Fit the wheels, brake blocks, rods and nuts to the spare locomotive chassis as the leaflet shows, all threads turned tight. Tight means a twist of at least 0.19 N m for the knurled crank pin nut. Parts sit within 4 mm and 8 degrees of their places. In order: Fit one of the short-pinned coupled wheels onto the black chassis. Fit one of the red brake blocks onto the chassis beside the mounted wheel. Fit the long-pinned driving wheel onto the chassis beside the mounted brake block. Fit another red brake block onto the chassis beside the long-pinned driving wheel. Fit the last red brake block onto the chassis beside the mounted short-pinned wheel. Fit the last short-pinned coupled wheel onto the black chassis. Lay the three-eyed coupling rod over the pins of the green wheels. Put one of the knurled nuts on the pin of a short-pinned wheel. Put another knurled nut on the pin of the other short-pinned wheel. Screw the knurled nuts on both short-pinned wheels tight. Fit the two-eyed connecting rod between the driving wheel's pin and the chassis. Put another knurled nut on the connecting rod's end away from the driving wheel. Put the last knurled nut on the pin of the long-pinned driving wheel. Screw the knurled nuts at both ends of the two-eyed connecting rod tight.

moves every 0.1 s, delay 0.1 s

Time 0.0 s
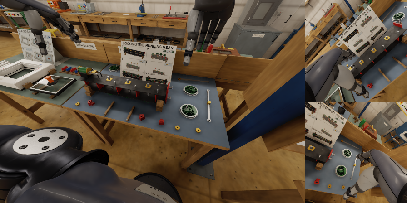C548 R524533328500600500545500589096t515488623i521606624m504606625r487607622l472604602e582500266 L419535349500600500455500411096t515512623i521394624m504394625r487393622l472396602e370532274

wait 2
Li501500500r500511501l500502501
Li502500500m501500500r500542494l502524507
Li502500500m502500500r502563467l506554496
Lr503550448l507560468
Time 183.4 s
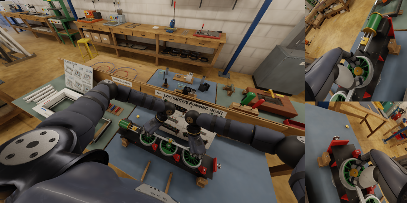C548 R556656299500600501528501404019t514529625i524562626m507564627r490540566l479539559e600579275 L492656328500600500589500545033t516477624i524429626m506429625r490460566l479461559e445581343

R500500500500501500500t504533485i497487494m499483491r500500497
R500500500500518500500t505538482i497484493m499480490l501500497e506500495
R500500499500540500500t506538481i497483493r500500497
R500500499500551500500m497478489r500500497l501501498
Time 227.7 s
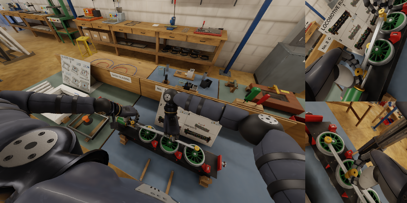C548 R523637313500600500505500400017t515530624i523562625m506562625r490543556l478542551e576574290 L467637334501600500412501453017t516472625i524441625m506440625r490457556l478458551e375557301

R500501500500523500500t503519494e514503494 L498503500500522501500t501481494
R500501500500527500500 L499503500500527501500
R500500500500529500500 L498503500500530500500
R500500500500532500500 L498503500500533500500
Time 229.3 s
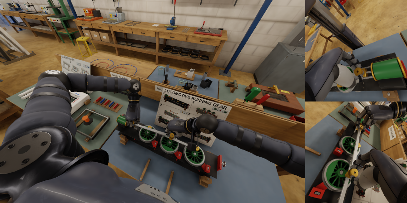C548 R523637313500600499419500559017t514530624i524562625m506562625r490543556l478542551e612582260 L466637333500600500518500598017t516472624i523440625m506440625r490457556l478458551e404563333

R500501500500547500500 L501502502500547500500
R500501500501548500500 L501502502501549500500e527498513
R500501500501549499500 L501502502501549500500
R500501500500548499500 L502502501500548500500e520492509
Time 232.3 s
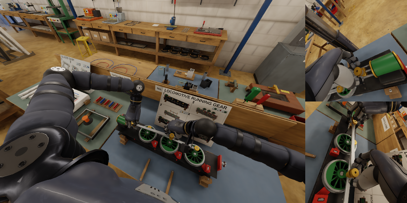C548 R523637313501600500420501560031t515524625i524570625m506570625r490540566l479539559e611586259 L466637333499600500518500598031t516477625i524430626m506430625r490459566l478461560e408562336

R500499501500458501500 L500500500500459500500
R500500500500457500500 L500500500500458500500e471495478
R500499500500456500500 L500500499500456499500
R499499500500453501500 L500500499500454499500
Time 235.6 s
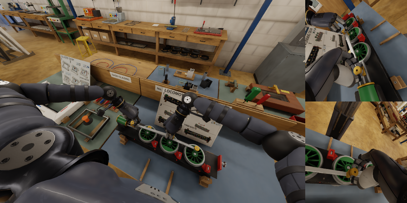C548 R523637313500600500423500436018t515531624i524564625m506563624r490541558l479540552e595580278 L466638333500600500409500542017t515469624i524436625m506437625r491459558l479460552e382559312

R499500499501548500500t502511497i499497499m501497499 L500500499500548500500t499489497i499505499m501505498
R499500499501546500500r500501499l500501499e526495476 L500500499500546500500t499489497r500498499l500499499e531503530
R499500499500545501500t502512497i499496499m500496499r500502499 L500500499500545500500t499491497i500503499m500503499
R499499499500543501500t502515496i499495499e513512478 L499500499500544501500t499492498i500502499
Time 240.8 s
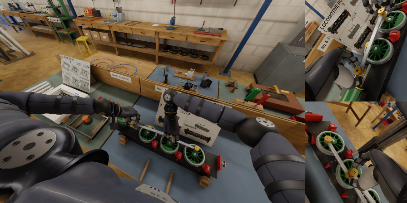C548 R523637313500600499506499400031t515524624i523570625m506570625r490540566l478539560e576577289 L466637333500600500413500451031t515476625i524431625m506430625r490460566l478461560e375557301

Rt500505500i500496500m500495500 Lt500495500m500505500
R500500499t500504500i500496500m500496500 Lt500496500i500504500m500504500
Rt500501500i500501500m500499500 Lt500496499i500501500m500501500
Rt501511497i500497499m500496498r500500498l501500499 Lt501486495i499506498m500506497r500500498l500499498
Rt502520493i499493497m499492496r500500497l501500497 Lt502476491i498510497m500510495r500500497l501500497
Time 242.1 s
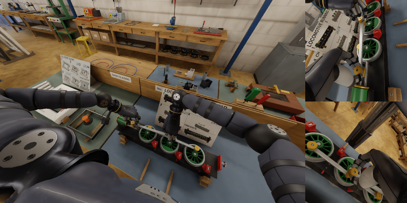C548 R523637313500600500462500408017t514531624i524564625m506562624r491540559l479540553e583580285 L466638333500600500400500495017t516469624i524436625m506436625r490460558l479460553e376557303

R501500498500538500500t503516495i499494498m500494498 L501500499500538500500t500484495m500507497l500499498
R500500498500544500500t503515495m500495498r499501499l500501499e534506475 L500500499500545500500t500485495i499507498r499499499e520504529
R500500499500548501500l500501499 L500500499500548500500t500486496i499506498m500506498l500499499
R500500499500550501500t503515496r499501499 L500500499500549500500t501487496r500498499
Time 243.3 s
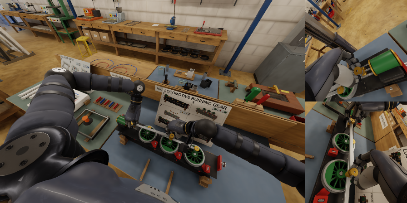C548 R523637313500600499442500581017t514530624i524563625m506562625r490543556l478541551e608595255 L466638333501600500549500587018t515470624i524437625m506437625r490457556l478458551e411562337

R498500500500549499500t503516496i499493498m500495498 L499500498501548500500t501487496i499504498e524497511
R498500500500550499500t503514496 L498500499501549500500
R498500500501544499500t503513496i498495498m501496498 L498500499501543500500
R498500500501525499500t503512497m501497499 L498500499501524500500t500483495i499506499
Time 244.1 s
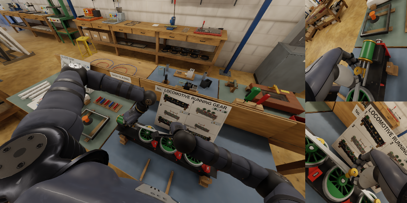C548 R523637313500600500515500599019t514530624i523564625m507563625r490543556l478541551e592609259 L466637334500600500596500528018t516470624i523437625m505438625r490457556l478458551e419561341

Rt502508498i499497499m500497499 Lt500489497i500504499m500503499
Rt500502500i500499500m500499500 Lt500497500i500501500m500501500
Rt500499500i500501500m500501500 Lt500501500i500499500m500499500
Rt500498500i500503500m500503500 Lt500502500i500497500m500497500
Rt500497500i500504500m500504500 Lt500502499i500496500m500496500
Rt501496500i500505500m500506500r500500501l500500501 L500500500t500502499m500496500
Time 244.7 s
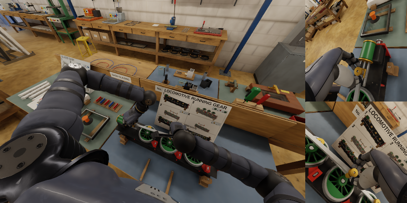C548 R523637313500600500515500599022t514527624i523565625m507564625r490543556l478541551e592609259 L466637333500600500596500528022t516473625i524436625m505436625r490457556l478458551e419561341

Ri500503500r500498504l500500503
Rr500499503l500499503 L501500500t500501500
R501500499500494500500r500498506l501498505 L501500500500494500500m500499500r500501501l500500501
R501500500499476500500l500499503 L500500500500475500500i500499500m500498500r500502504l501502503
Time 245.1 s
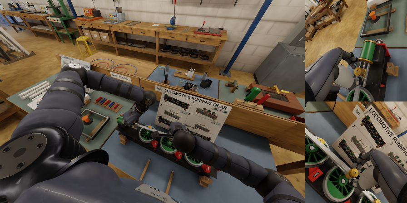C548 R523637313500600500515500599031t514524624i523569625m507570625r490541559l478541554e593609259 L466637333500600500596500529028t515475624i524433625m506433625r490457556l478458551e420561341

R501500500499459500500r500500504l500500503 L500500500500459500500i500498500l501503504e488501495
R500500500500452501500r500500502l500500502 L500500500500453500500r500501506l500501503
R500500500500451501500r500500502e531466495 L500500500500452500500r500501505l500501502
R500499500500452501500r500500502 L499500500500452500500m501500500r500501504l500500502
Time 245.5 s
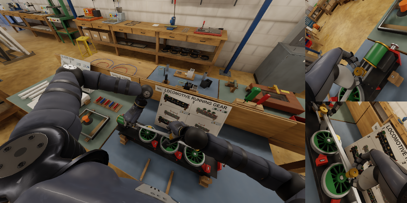C548 R523638313501600499455501589032t514524624i523570625m507570625r490540564l478540558e607597256 L466637333500600500561500579030t515476624i524431625m506431625r490459562l478460555e412562338

R499499499500452501500i501499500l501500501 L499500500500454500500
R497499496499454501500r500500501e507469514 L499500499500456499500r500500502l500500502e472498483
R495500494499456501500i503496500 L498499498500457499500
R494500491499454501500l500499501 L498499497501456500500l500500502
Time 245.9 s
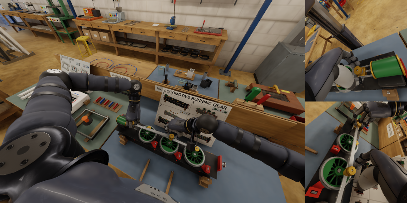C548 R524637314501600501412501548033t514524624i521573626m507570625r490540566l479540559e611586258 L466638333500600500504500600030t515476624i524431625m506431625r490460565l478460557e403562332

R494500488498452501500i505495500 L498499496501455500500
R494501484497449500500i506495500 L499498496501454499500
R500499495499450500500i501499500 L500498497500453499500m499501500l501500501
R501500501499450500500i499501500 L501500502500452500500
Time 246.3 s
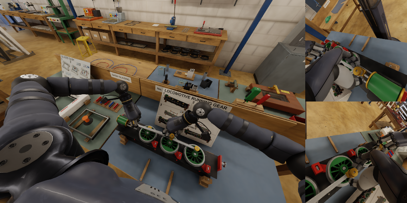C548 R523638314501600501404501471031t514523624i525568626m506570625r490540566l479539560e601584273 L466638334500600501432500573031t515476624i524431625m507430625r490460566l478460559e387561319

R501501503499451500500i499502500 L501501503500452500500
R499500501499455500500i499502500e468487527 L500500501500456499500
R499499499500461500500 L499500498500462499500
R500499499500466499500 L500500497500466500500i500499501
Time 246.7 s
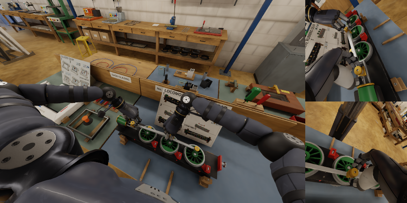C548 R523638313500600500446500416032t514523624i524570626m506570625r490540566l479539560e587580282 L466638333500600500401500513031t515476624i524431625m506430625r490460566l479461559e377558305

R501500499500469499500e476492515 L501500498500468500500
R501500501500471500500 L501500500500470500500
R500500501500472500500 L500500501500472500500
R499500500500477500500 L500500501500477500500
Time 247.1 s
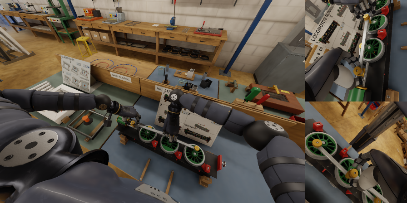C548 R523637313500600500490500401032t514523624i524570626m506570625r490540566l479539560e578577288 L466638333500600500406500466031t515476624i524430626m506430625r490460566l479461559e375557301

R500500500500488499500 L500500500500487500500
hold
R501500500500500500500
Rt501506500i500495500m500495500 Lt500496500i500506500m500505500
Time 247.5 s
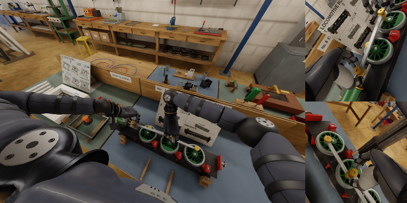C548 R523637313500600500506500400032t514523624i524570626m506570625r490540566l479539560e576577289 L466637333500600500413500451031t515476624i524430626m506430625r490460566l479461559e375557301

hold
Ri500494500m500495500 Lt500496500i500506499m500505500
Rt500502499i500499499m500499499 Lt500496500i500500499m500504500
Rt501510497i499496498m500496498r500500498l500501498 Lt499500500i500503499m501500500
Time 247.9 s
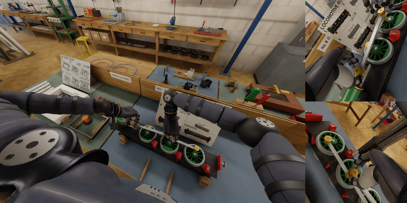C548 R523637313500600500506500400022t515528625i524565626m506565625r490540566l479539560e576577289 L466638333500600500413500452023t516472624i524434626m506435625r490460566l479461559e375557301

Rt502519494i499492497m499493497r500500497l501500497 Lt500494498i499505499m500503498r500500499l500500499
R500500499500504500500t503527490i498488496m499489495l501500497 L500500500500504500500t500493498i499506499r500500497l500500497
R500499499500515500500t503528489i498487496m499488495r500500497l501501497e510500496 L500500499500515500500t501492498i499506499m500504499
R500499499500524500500i498487496r500500497l501500497 L499500499500525500500t500491498i499506499m500504499r500500497l500500498
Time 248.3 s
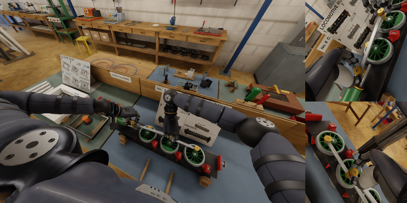C548 R523638313500600500504500400018t515531624i523563624m506563624r490540564l479539557e576577289 L466638333500600500411500454019t515470624i524436625m506436624r490460564l479460558e375557301

R500499499500528500500t503526490r500500497l500500498 L500500500500528500500t500491498i499507499m500505499r500500497l500500498
R500499499500530500500t502524491i499488496m500490496r500500497l500500498 L500500500500530500500t500489497i499509498m500506498l500499498
R500500499500532500500t502522492i499489497m500491497l500500498e524505486 L500500499500532500500t500487497m500506498r499499498l500499498
R499500499500534500500t502520493i499491497m500493497r500501497l500501498 L499500499501534500500t500486496i499510497m500507498r499499498l500499498
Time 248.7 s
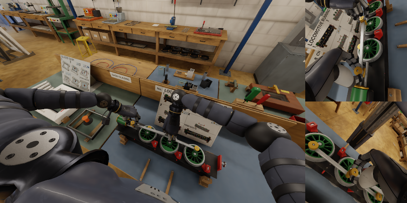C548 R523638313500600500464500407017t515531624i524563625m505562624r490540560l479540554e584579285 L466637334500600500400500492018t516470624i523437626m506437625r491460561l479460555e376557304

R499500499501539501500t502517495i498493498m500493498 L499500499501540500500t500485496r500499498l500499498
R499500499501545501500t502515495m500494498l500501499e535505474 L500500499500546500500t500488496i499509497r500499498l500499498e522505531
R500500499500548500500t501514496i498494498m500495498r499501499l500501499 L500500499500549500500t501490497i499508498m500505498r500499498l500499498
R500500500500549500500t501514496i499495498m500496498 L499500500500549500500t501492498i499505499r500499498
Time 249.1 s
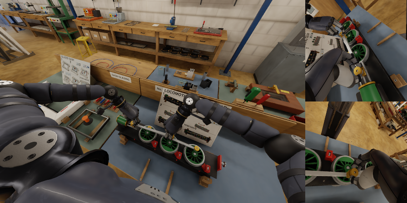C548 R523638313500600500417500444018t515530624i523563625m506563624r491541557l479541552e597581276 L466638333500600500413500550017t514470624i524438625m506437625r490459558l478459553e383560314

R499500500500548500500r499501499l500501499 L499500499500547500500t501493499i499504499m500503499
R499500500500545500500t502516495i499492498m500494498r500501499e523495478 L499500499500546501500t501495499m500502499r500499499e531503529
R499500500500544501500t502518494m500493497e517501480 L499501500500544501500t501495499i499503499r500499500l501501501
R499500499500543501500t502519494i499491498m500492497r500501499e508525475 L500500500500543501500t501496499m500501500r500500502
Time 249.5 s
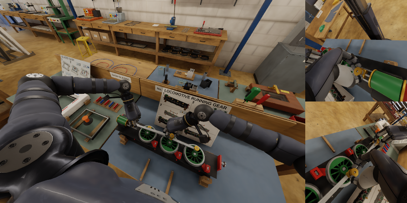C548 R523638313501600500401501512018t515530624i523563625m506563624r490542556l478542551e609581265 L466638333501600500469500595019t515472625i524439626m506438625r490458556l478458551e396562327

R499500499500544500500t502520493e496546473 L500500500500544500500i500502499r500501503l501501502
R500500500500547499500t502519494e488544480 L499500500500546500500m500501500l500501502
R500500500500549499500 L499500500501547500500t500495498
R499500500500549499500t503517495 L500501500501548500500t500493498i499503499
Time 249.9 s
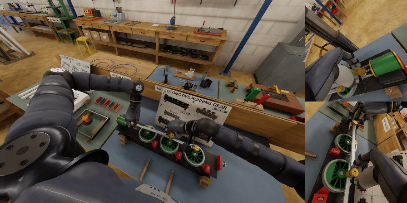C548 R523638313500600499430500571017t514531624i524563625m506563624r490543556l478542551e609595255 L466637333500600500536500593019t516472624i524438625m506437626r490458559l479459553e408563336

R500500501500550499500t503515495i498492497m500492497 L500500500500549501500t500492498i499504499m500502499e523498511
R500500501500550499500t503515496i498493498m500493498e464525513 L499500499500548501500t500489497i499506498m500504498r500499499l500499499
R500500500500540499500t502514496m500494498 L500500499500539500500t500487497i499507498m500505498r500499498l501499498
R500500500500521499500 L500500500500519500500
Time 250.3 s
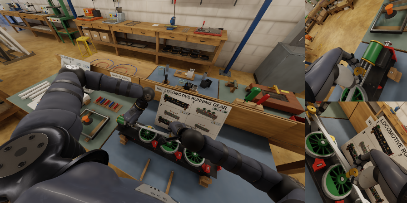C548 R523638313499600500504500600018t515530624i523563625m506563625r490543556l478542551e593610257 L466638333500600500593500538018t516471624i524438625m506438625r490458559l478459553e419562341

Rt501514496i499494498 L500500499500505500500t500486496r499499498l500499498
Rt501513496m500495498 L500500499t500488497
hold
Rt501507498i500497499m500497499 L500500499500499500500t500494498i499503499m500502499
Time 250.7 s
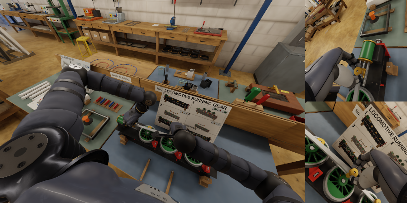C548 R523638313499600500515500599018t515530624i523563625m506563625r490543556l478542551e592611258 L466638334500600500596500528018t515471624i524439625m506438625r490457557l478458551e420562341

Rt500501500i500499500m500499500 Lt500499500i500501500m500501500l501500501
Rt500499500i500501500m500501500 Lt500501500i500499500m500499500r501500501
Rt500498500i500503500m500503500 Lt500502500i500497500m500497500
Rt500497500i500504500m500504500 L500500500t500503500i500496500m500496500
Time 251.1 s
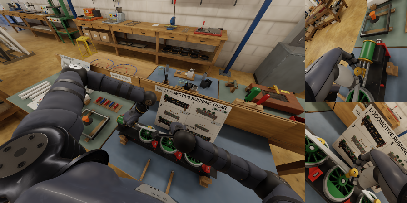C548 R523638313500600500515500599022t515528624i524565625m506564625r490543556l478542551e592611258 L466638333500600500596500528022t516473624i524437625m506436625r490457557l479458552e420562341

Rt500497500i500504500m500504500 Lt500505500i500494500m500494500r500501501l500501501
Rt500497500m500503500r500499502l500499501 Lt500503500i500495500r499500503l500502503
Ri500502500m500502500r500499504l500498504 Lt500501500r500502505l500501502
Rr500498507l501497504 Lr500501504l501502503
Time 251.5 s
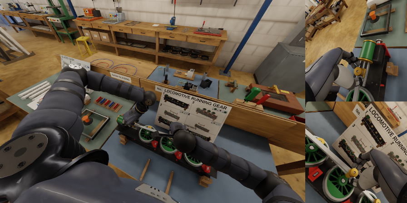C548 R523638313500600500515500599029t515524624i524569625m506568625r490542558l478541552e592611258 L466638333500600500596500528031t515477624i524431625m506431625r490458561l478460554e420562341

Rm500501500l501499505 Ll501502503
R500500500500491500500r500500502e510493500 L500500500500491500500r500500502
R500500500500471500500r500500502l500500503 L500500500500471500500r500500502l500500502e492501497
R501500500500456500500r500500502 L500500500500456500500
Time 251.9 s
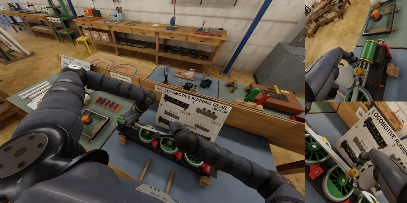C548 R523638313500600500504500600030t515524624i524569625m506569625r490541562l479540557e594609258 L466638333500600500592500539031t515476624i524431625m506431625r490459564l479462557e419562341

R501500500500452500500l500500502 L501499500500452500500r500501502l500500502
R500499499500452501500r500500502 L500500500500452500500e477501489
R499499499500452501500 L499500500500453500500l500500501
R498499499499453501500e514465511 L499500500500455499500
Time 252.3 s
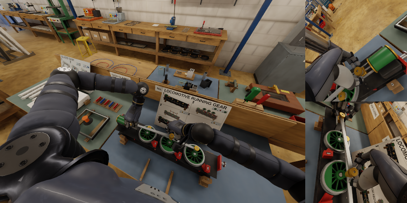C548 R524638314501600500430501572032t515524624i522572626m506569625r490541565l478539559e609593255 L466638333499600500534500594031t515476624i524431625m506430625r490460566l479461559e408563336

R496500496499454501500 L498500499500456499500
R495500494499455501500 L498499498500457499500
R494500490498454501500i504495499 L498498496500457499500e470493478
R494500487498452501500 L498498495500455500500
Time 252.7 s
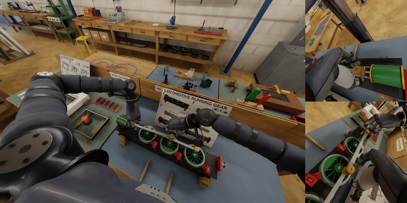C548 R524638315501600502403501523032t515524624i519573625m506569625r490541566l478539559e610585260 L466638333500600500476500597031t515476624i524431625m506430625r490460566l479461559e399563328

R495500484497449501500i507495500 L500498496501453500500
R500499494500450500500i503499501 L501498497501452500500
R500500500499450500500i500501500 L501499501501452499500
R500501503499451500500i499502500 L502501505501452499500m498503499
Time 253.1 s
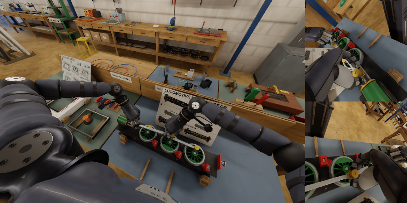C548 R524637314500600501413501451030t515524624i525568625m506569625r490541566l478539559e601584273 L466638333499600500418499557032t515476624i524431625m508428626r490460566l479461559e386561319

R500501503499456500500e468486527 L502500508501456499500m498504499
R501501502499462499500i499501500 L503500511502462500500m496506499
R501501503499466499500 L503501513502465500500m495507498
R501502504499469500500e477493514 L502501516503467500500m493508498
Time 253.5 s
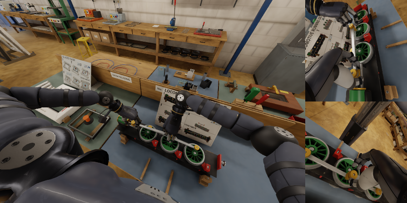C548 R524637314500600501459501409032t515523624i524570625m506569625r490541566l478539559e587580285 L466638331499600498400499500032t516476624i524431625m511428626r490460566l479461559e378558308

R500502505499471500500e480491512 L501503507500470500500m497502500
R499500501500472500500 L499501500500471500500m500498501
R498499497500478500500 L498500496501478500500
L500498497501489500500
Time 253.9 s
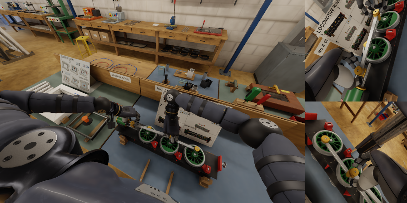C548 R523638313499600499502499400031t515523624i524570625m506569625r490541566l478539559e578577288 L466638333500600499410500456030t516476624i524431625m506432625r490460566l479461559e375557300

R501500500500498499500
hold
Rt500505500i500496500m500496500 Lt499495500i500505500m500505500
hold
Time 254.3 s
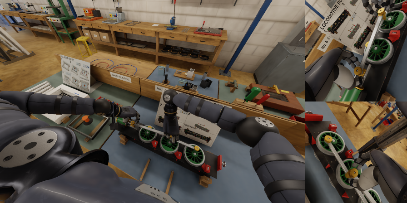C548 R523638313500600499507499400031t515524624i524569625m506569625r490541566l478539559e575576289 L466638333500600500413500451030t515476624i524431625m506431625r490460566l479461559e374557301

Rt500505500i500496500m500496500 Lt500495500i500505500m500505500
Rt500504500i500496500m500496500 Lt501500500i499500500m500501500
Rt501508498i500497499m500497499 Lt501494498i499504499m500503498r500500499l500499499
Rt502520494i499492498m500493497r500500497l501500498 Lt501486496i499507498m500507497r500500497l501499498
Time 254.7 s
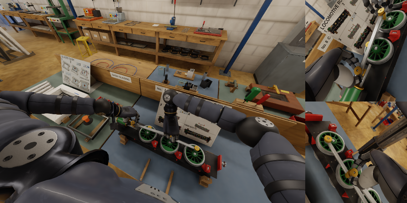C548 R523638314500600499506499400021t515528625i524564625m506564625r490541566l478539559e576576289 L466637334500600500413500451022t515472624i524434626m506435626r490460566l479461559e375557301

R500500499t502522492i499491497m500492496 Lt502480494i499511497m500510496l501500497
Rt502521493i498490497m500491497r500500497l501501497 Lt502479493i498511497m500510496r500500497l501500497
R501499498500507500500i498490497r500500497 L500500499500506500500r500500497
R501499498500518500500t501520493l500500498 L500500499500518500500i498512497m499511496r500500497l500500498
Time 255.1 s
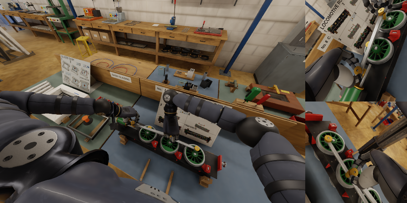C548 R523638313500600499505499400017t516531624i524563625m506563624r490541562l479540556e576576289 L466638333500600500412500453017t515469624i524436625m506437625r490460562l479461556e375557301

R500500499500525500500t502519494i499491498r500500497l500500498 L500500499500526500500t502481494i499511497r500500497l500500498
R500500499500528501500t502517494i499493498m499493497l500500498e520504490 L501501499500528500500t501482494m500510496r500500497l500500498
R500500499501531501500t502515495m500494497r500501497l500501498 L500501499500530500500t500484495i499509497m500508497l500499498
R500500499501533500500t502514496i499494498m500495498l500501498 L500500499500533500500t499485496i499508498m500506498r499499498l500499498
